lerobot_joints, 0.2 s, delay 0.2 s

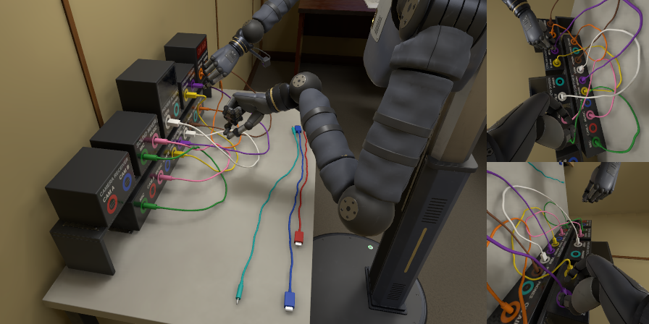R joints 78 57 -113 100 5 1 13, 579 -193 172, 73 6 -68, -3 100 6, 12, tips 15 28 124, 16 65 125, 6 43 74, -10 41 65, -21 39 59. L joints 11 27 -56 130 -27 -78 -5, 441 105 186, 60 50 -63, -66 75 -2, 0, tips 15 -38 122, 16 -56 123, 6 -43 72, -10 -40 64, -21 -39 58. Torso joints 800. Base. Camera 267 829 673, 15 -78 -61, -98 -18 0
{"right_j1.pos": 78.4, "right_j2.pos": 57.1, "right_j3.pos": -113.2, "right_j4.pos": 99.8, "right_j5.pos": 5.2, "right_j6.pos": 1.3, "right_j7.pos": 12.5, "right_grip.pos": 12, "right_thumb_x.pos": 14.6, "right_thumb_y.pos": 27.6, "right_thumb_z.pos": 124.3, "right_index_x.pos": 15.6, "right_index_y.pos": 65.2, "right_index_z.pos": 125.0, "right_middle_x.pos": 6.4, "right_middle_y.pos": 43.2, "right_middle_z.pos": 73.9, "right_ring_x.pos": -9.7, "right_ring_y.pos": 41.1, "right_ring_z.pos": 64.9, "right_little_x.pos": -21.2, "right_little_y.pos": 39.1, "right_little_z.pos": 59.3, "left_j1.pos": 10.5, "left_j2.pos": 27.0, "left_j3.pos": -55.5, "left_j4.pos": 129.6, "left_j5.pos": -26.8, "left_j6.pos": -78.4, "left_j7.pos": -5.3, "left_grip.pos": 0, "left_thumb_x.pos": 15.4, "left_thumb_y.pos": -38.0, "left_thumb_z.pos": 122.0, "left_index_x.pos": 16.4, "left_index_y.pos": -56.1, "left_index_z.pos": 123.0, "left_middle_x.pos": 6.4, "left_middle_y.pos": -43.5, "left_middle_z.pos": 72.0, "left_ring_x.pos": -10.1, "left_ring_y.pos": -40.2, "left_ring_z.pos": 63.8, "left_little_x.pos": -21.3, "left_little_y.pos": -39.0, "left_little_z.pos": 57.6, "t1.pos": 799.6, "forward.pos": 0.0, "left.pos": 0.0, "turn_left.pos": 0.0}

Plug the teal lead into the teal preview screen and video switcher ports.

{"right_j1.pos": 72.1, "right_j2.pos": 63.2, "right_j3.pos": -106.7, "right_j4.pos": 112.1, "right_j5.pos": 3.4, "right_j6.pos": -11.0, "right_j7.pos": 12.5, "right_grip.pos": 11, "right_thumb_x.pos": 14.1, "right_thumb_y.pos": 28.4, "right_thumb_z.pos": 124.3, "right_index_x.pos": 15.5, "right_index_y.pos": 64.8, "right_index_z.pos": 124.9, "right_middle_x.pos": 5.7, "right_middle_y.pos": 43.1, "right_middle_z.pos": 74.0, "right_ring_x.pos": -9.7, "right_ring_y.pos": 40.0, "right_ring_z.pos": 65.5, "right_little_x.pos": -21.0, "right_little_y.pos": 39.2, "right_little_z.pos": 59.4, "left_j1.pos": 1.4, "left_j2.pos": 33.2, "left_j3.pos": -51.1, "left_j4.pos": 131.3, "left_j5.pos": -37.4, "left_j6.pos": -83.1, "left_j7.pos": 5.9, "left_grip.pos": 10, "left_thumb_x.pos": 14.6, "left_thumb_y.pos": -29.0, "left_thumb_z.pos": 124.2, "left_index_x.pos": 14.9, "left_index_y.pos": -64.8, "left_index_z.pos": 125.3, "left_middle_x.pos": 6.3, "left_middle_y.pos": -43.5, "left_middle_z.pos": 74.5, "left_ring_x.pos": -10.2, "left_ring_y.pos": -40.4, "left_ring_z.pos": 66.4, "left_little_x.pos": -21.4, "left_little_y.pos": -39.0, "left_little_z.pos": 60.1, "t1.pos": 800.0, "forward.pos": 0.0, "left.pos": 0.0, "turn_left.pos": 0.0}
